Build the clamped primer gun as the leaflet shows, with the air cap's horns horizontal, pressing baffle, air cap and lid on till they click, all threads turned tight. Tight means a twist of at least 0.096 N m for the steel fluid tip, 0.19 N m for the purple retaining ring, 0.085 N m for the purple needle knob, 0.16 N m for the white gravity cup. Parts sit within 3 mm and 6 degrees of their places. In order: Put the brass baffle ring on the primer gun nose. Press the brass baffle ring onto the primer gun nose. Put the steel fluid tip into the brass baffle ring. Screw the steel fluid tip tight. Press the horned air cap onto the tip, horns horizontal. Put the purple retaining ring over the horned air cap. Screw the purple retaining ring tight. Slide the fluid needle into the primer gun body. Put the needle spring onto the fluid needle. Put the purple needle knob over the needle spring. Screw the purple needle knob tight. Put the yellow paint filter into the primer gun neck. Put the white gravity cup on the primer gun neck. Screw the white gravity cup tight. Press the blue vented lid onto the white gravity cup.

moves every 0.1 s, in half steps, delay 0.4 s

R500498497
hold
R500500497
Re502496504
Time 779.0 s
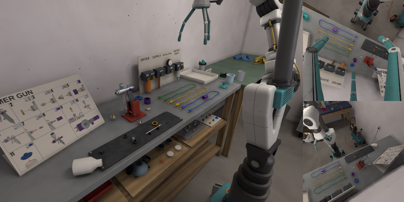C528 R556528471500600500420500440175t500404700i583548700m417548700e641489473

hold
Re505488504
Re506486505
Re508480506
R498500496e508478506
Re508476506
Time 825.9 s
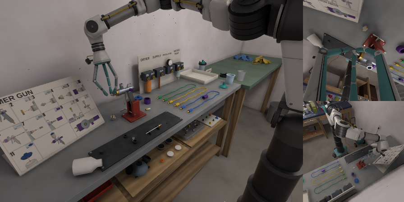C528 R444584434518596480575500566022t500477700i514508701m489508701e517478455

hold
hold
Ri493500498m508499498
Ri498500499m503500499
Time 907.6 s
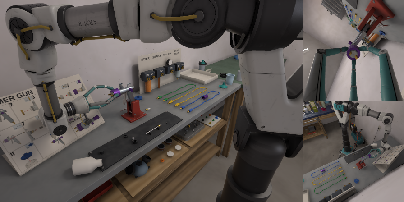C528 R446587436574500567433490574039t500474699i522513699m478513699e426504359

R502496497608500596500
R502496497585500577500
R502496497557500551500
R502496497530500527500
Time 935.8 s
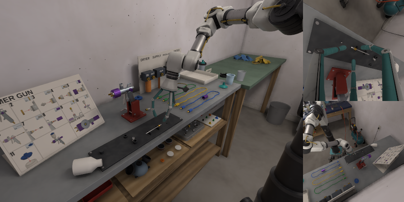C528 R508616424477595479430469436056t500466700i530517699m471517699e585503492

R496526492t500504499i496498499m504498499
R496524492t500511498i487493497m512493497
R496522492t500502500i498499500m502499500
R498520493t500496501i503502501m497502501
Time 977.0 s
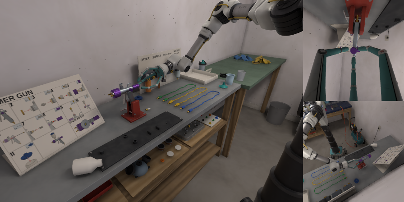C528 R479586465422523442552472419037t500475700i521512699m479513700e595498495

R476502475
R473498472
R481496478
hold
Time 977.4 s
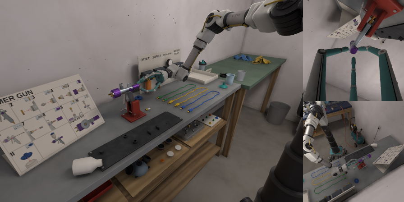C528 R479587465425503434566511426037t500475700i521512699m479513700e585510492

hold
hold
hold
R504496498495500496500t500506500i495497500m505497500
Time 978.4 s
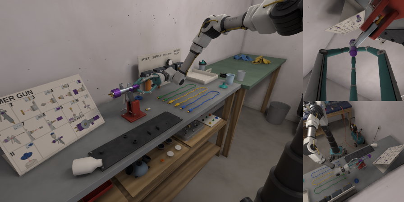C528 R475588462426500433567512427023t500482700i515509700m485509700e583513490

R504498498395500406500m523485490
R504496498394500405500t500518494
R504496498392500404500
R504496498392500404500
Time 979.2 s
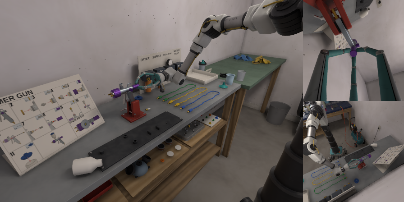C528 R475587462426500433526408471019t500484698i514507698m487509698e583513491

R504496498392500404500
R504496498392500404500e486506495
R504496498392500404500
R504496498394500405500i475488489m522483489
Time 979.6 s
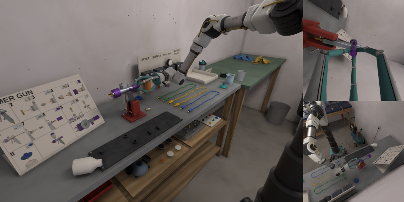C528 R475587462426500433474408528019t500484698i514507698m487509698e583513491

R504496498394500405500
R504496498394500405500
R504496498392500404500
R504496498392500404500
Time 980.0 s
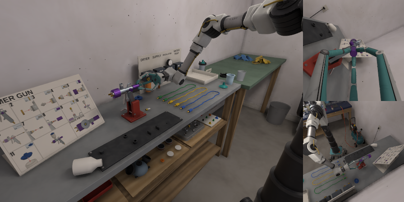C528 R475587462426500433437463569019t500484698i514507698m487509698e582513490

R504496498399500409500
R504496498427500435500
R504496498458500463500
hold
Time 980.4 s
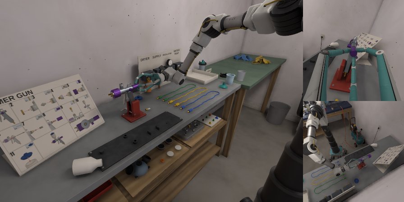C528 R475587462426500433438540568019t500484698i514508698m487508698e582513490

hold
hold
hold
R504496498506500505500t500509498i487493496m512492496
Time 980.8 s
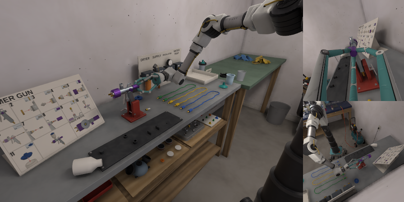C528 R475587462426500432460580544019t500484698i514508698m487508698e582513490

R504496498513500512500t500499500i500500501m500500501
R504496498530500527500i501500500m499500500
R504496498546500542500t500499500i501501500m499501500
R504496498569500562500
R504496498587500578500
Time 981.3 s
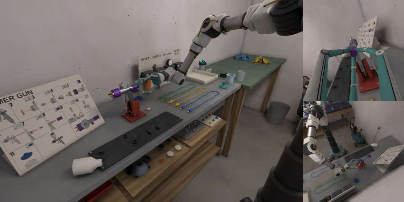C528 R475588462426500432460580544019t500484698i514508699m486508699e582513490

R504496498597500588500i500499499m500500499
R502496497603500593500
R502496497605500594500
R502496497606500595500
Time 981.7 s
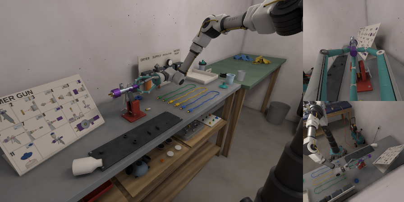C528 R475587462426500432443554562023t500482698i516510699m485510699e582513490

R503496500606500595500
R503496500606500595500m501500500
R503496500606500595500e491508496
R502496497606500595500
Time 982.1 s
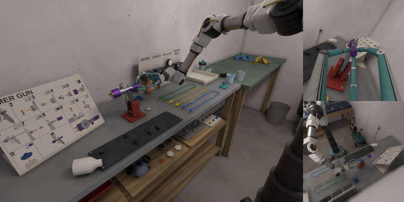C528 R475587462426500432434482572024t500482699i516509698m484510698e583513491

R502496497606500595500
R502496497606500595500
R504496498606500595500t500501499
R504496498606500595500
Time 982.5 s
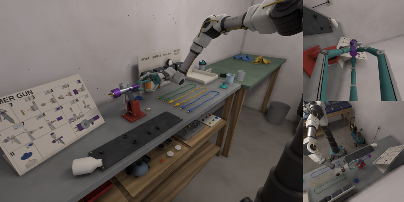C528 R475587462426500432462417542024t500482699i516509698m484510698e583513491

R504496498606500595500
R504496498606500595500
R504496498606500595500
R504496498606500595500
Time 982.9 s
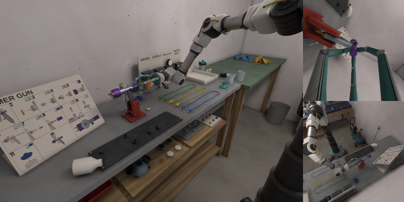C528 R475587462426500433512402486024t500482698i516509698m484510699e583513491

R502496497606500595500
R502496497606500595500
R502496497606500595500t500502500
R504496498606500595500e488510496
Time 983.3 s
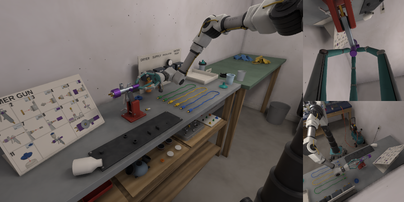C528 R475588462426500433556444439024t500482698i516509698m484510698e583513491

R504498498606500595500
R502496497606500595500
R502496497606500595500
R504496498601500591500
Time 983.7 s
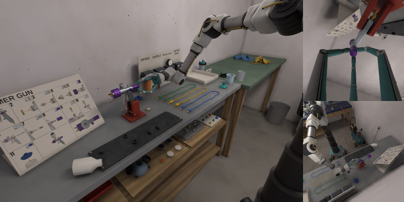C528 R475587462426500433566518427024t500482698i516509698m484510698e583513491

R504496498575500567500
hold
hold
hold
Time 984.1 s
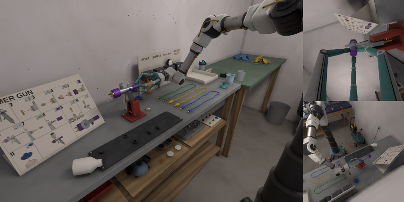C528 R475587462426500433538582458023t500482698i516509698m484510698e583513491

hold
hold
R504498498495500496500t500497501i502502501m502498501
R504498498486500489500
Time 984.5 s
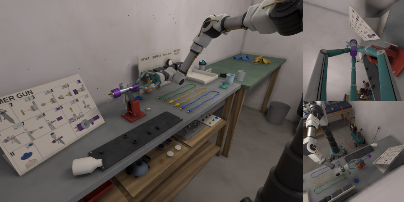C528 R475587462426500433518597481023t500482698i516509698m484510698e583513491

R502498497471500476500m503498501
R502496497453500459500t500500501i500499500m501500499
R501494498431500438500t500508498i490494497m510494496
R503494500413500422500t500516495i480488493m519489492
R503496500403500412500t500520492i476486490m524485489
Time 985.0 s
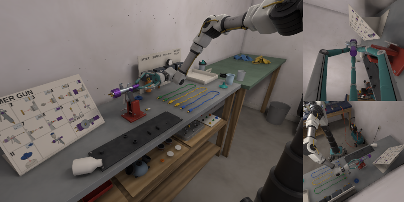C528 R475588462426500433523594475026t500480699i518511699m485508700e583514491

R503496500397500407500t500511496i485492494m516489493
R503498500395500406500
R503498500394500405500
R503498500394500405500
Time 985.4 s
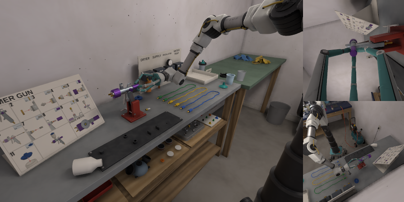C528 R475587461426500433553561442019t500484698i515508698m488509698e583514491

R504498498394500405500t500513496i483491494m518487492
R504498498394500405500t500515495i480490492m521485490
R504498498394500405500t500517494i478488491m523484489e491508496
R504498498394500405500
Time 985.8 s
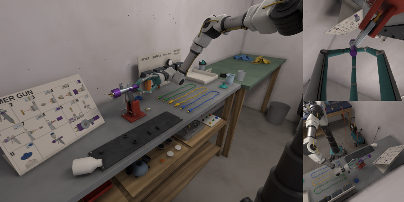C528 R475587461426500432567488427019t500483698i514508698m488509699e583514491

R504498498394500405500
R506498499394500405500
R506498499394498405500
R504498498395498406500
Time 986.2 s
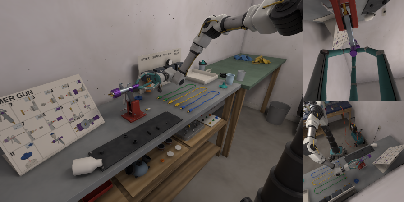C528 R475587462426500433542421455018t500484698i514508698m488508698e583514490

R505498496395498406500
R507498498394500405500
R507496498394500405500
R507496498394500405500e488504496
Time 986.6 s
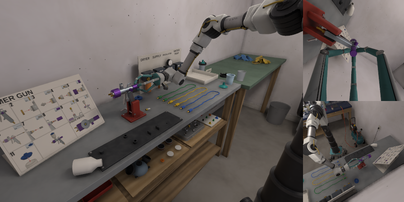C528 R474587462426500433492401509018t500484698i514508698m488508699e582514490

R505496496394500405500
R505496496394500405500
R507496498394500405500
R507496498393500407500
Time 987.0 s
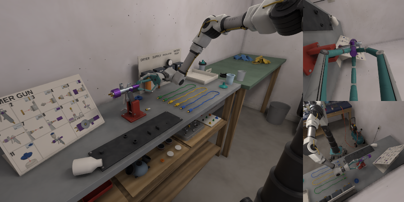C528 R474588462426500433447439559018t500484698i514508698m488508699e582514490

R505496496393500407500
R505494496393500407500t500516495i478489491m523483489
R504494498399498411500
R506494499427498435500
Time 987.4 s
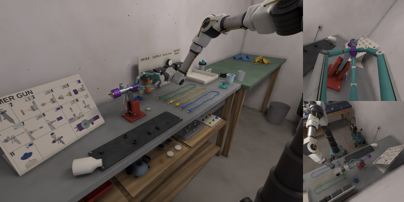C528 R474588462426500433434512574018t500484698i514508698m488508698e582513490

R504494498458500463500
hold
hold
Rt500513496i481490492m521485490
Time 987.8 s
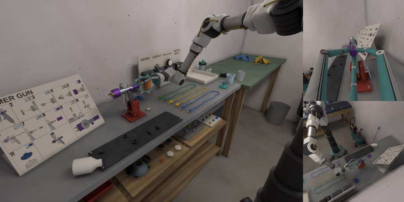C528 R475588461426500433456575549018t500484698i514508698m488508698e582513490

Rt500515495i478488491m524484488
R506494499503500502500t500508498i489494496m512491495
R506494499508500509500t500501500i500500501m500500501
R504494498521500518500t500499500i501500500m499500500
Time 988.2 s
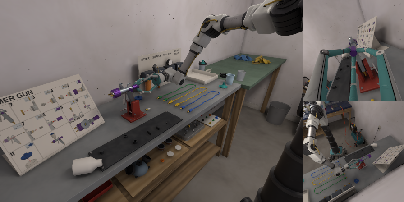C528 R474588461426500433461582543018t500484698i514508698m488508698e582513490

R504496498538500533500t500498500i502500500m499500500
R504496498557500551500i501500499m500500499
R502498497578500569500
R502496497593500583500t500501499
R502496497601500591500t500501500m502500499
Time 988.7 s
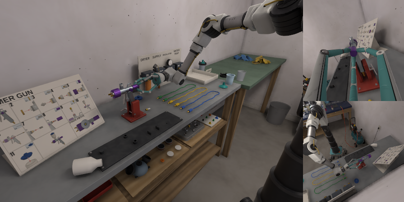C528 R475587462426500433455574550023t500482698i515510699m485509699e582513490

R504496498605500594500t500501500
R504496498606500595500
R504498498606500595500m503500499
R504496498606500595500
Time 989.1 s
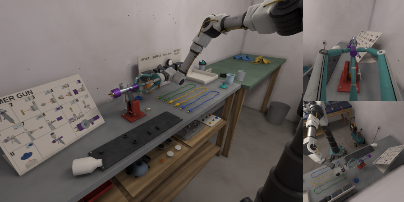C528 R475587462426500433434521573023t500482698i516510698m484509699e583513491

R502496497606500595500
R502496497606500595500e489506494
R502496497606500595500m503499500
R502494497606500595500
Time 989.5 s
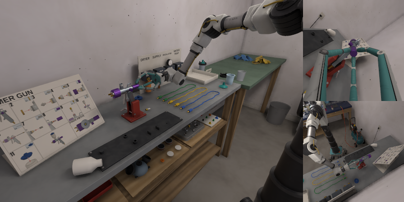C528 R475588462426500433444446562023t500482698i516510698m485510698e583514490

R504496498606500595500
R504496498606500595500m504500499
R504496498606500595500
R504496498606502595500
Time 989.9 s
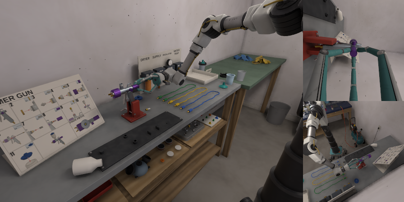C528 R475587461426499433486402516023t500482698i516510698m485509699e582514490

R504496498606502595500m504500499
R504496498606502595500m504500499
R504496498606500595500
R504496498606500595500m504500499
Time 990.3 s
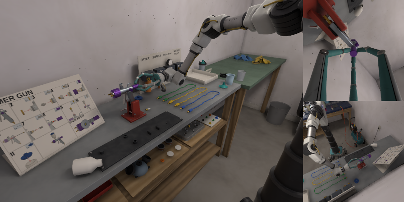C528 R475587462426499432537416460023t500482698i516510698m485509699e582514490

R502496497606500595500
R502498497606502595500t500501499
R504498498606502595500
R504498498606502595500
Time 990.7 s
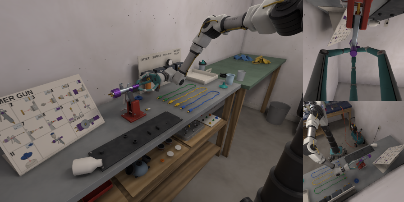C528 R475587462426499432566479428023t500482698i516510698m485509699e583514490

R504498498606500595500
R502496497606500595500t500502500e489506494
R504496498588500579500
R501496498557500551500
